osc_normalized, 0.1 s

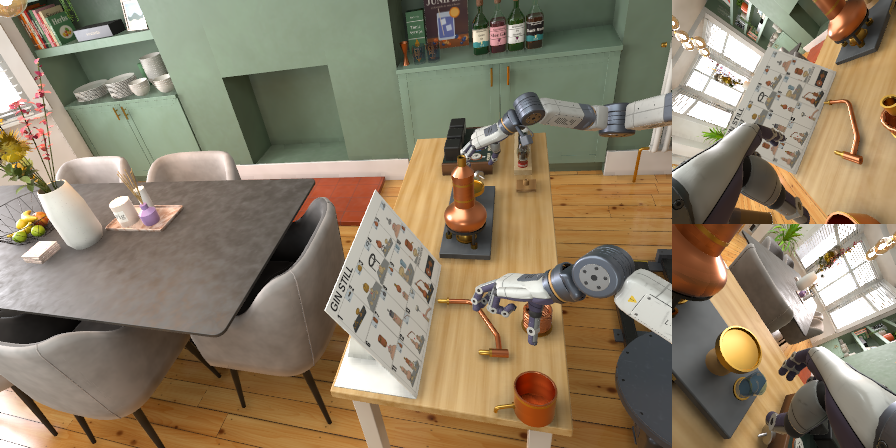R 632 -333 132, 21 -25 -95, 96 22 16, 54, tips 15 12 124, 24 81 125, 6 81 125, -10 40 63, -21 39 58. L 547 358 184, 31 18 -93, -84 51 -17, 96, tips 15 10 124, 23 -104 125, 6 -104 125, -10 -40 66, -21 -39 59. Base. Camera 542 976 899, 36 -74 -58, -93 -29 -21

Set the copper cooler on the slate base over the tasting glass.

[-0.035, -0.032, 0.048, -0.003, 0.000, 0.108, -0.13, 0.000, 0.000, 0.000, 0.000, 0.000, 0.000, 0.000, 0.000, 0.000, 0.000, -0.001, 0.006, 0.000, 0.000, 0.000, -0.021, 0.023, -0.031, -0.010, -0.006, 0.097, -1.00, 0.000, 0.000, 0.000, 0.000, 0.000, 0.000, 0.000, 0.000, 0.000, 0.000, 0.000, 0.000, 0.000, 0.000, 0.000, 0.000, 0.000, 0.000]
